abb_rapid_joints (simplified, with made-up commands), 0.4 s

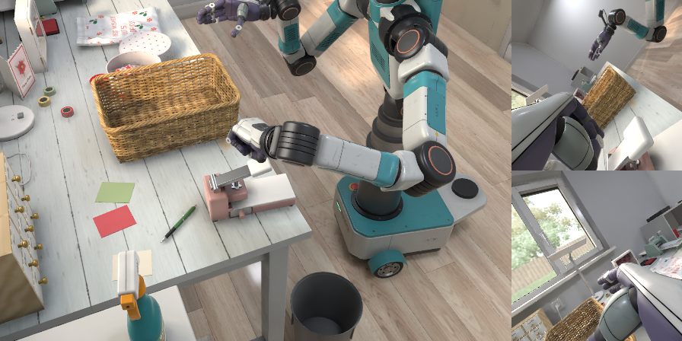R joints 40 15 -22 142 -3 -78 96, 560 -63 988, 68 70 -21, 73 -65 22, 93, tips 15 -10 122, 21 103 119, 4 105 123, -13 105 119, -28 101 98. L joints 53 69 -12 86 118 -82 -69, 557 390 915, 36 -24 -90, -22 92 -33, 0, tips 22 -45 80, 18 -50 119, 6 -37 87, -9 -32 79, -19 -32 71. Torso joints 205. Camera 664 1208 1670, -11 -70 -70, -99 17 -1
T_ROB_R: MoveAbsJ [40.5,14.7,-22.0,141.8,-3.0,-77.5,95.6], v10, fine, tool0;
T_ROB_R: g_MoveTo 93.1;
T_ROB_R: Set_thumb [14.8,-9.7,122.0];
T_ROB_R: Set_index [21.3,103.4,119.1];
T_ROB_R: Set_middle [3.9,105.1,122.9];
T_ROB_R: Set_ring [-12.6,105.4,119.5];
T_ROB_R: Set_little [-28.4,101.5,98.4];
T_ROB_L: MoveAbsJ [53.0,68.7,-12.2,86.1,117.7,-81.9,-69.2], v10, fine, tool0;
T_ROB_L: g_MoveTo 0.0;
T_ROB_L: Set_thumb [21.7,-45.2,79.9];
T_ROB_L: Set_index [17.7,-49.9,119.0];
T_ROB_L: Set_middle [6.2,-36.8,87.0];
T_ROB_L: Set_ring [-9.0,-31.6,78.5];
T_ROB_L: Set_little [-19.1,-31.7,70.6];
Set_torso [205.4];

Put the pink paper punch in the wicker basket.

T_ROB_L: MoveAbsJ [73.0,61.1,-25.3,78.0,106.0,-100.1,-67.8], v200, fine, tool0;
T_ROB_L: Set_thumb [21.2,-45.4,79.9];
T_ROB_L: Set_index [17.3,-49.9,118.9];
T_ROB_L: Set_middle [6.3,-36.7,87.0];
T_ROB_L: Set_ring [-9.2,-31.4,77.6];
T_ROB_L: Set_little [-18.8,-31.7,70.6];
